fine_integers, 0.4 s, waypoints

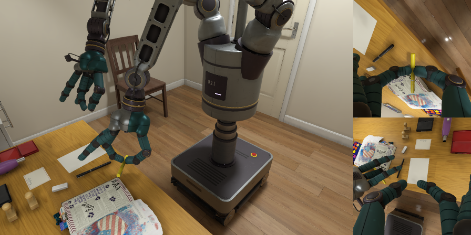R 807 -206 967, 48 31 -82, 19 -95 -25, 29, tips 0 -30 232, 37 164 207, 0 27 234, -37 164 206. L 811 52 802, 32 -1 -95, -67 71 -23, 3, tips 0 19 208, 37 -154 214, 0 -13 211, -37 -155 214. Camera 1107 688 1413, -58 -63 -52, -72 69 -2
80716,-20645,96664,-27377,-1714,-7455,2908,0,-3010,23186,3685,16378,20679,0,2728,23437,-3685,16446,20627,81123,5230,80183,-10858,26262,-1868,346,0,1852,20827,3685,-15384,21427,0,-1324,21081,-3685,-15483,21400

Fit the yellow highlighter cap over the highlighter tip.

80770,-20543,96668,-27374,-1702,-7433,2903,0,-2960,23171,3685,16408,20651,0,2735,23427,-3685,16455,20617,80992,6411,77710,-15092,25756,-2256,0,0,672,20047,3685,-15386,21423,0,289,20170,-3685,-15506,21383
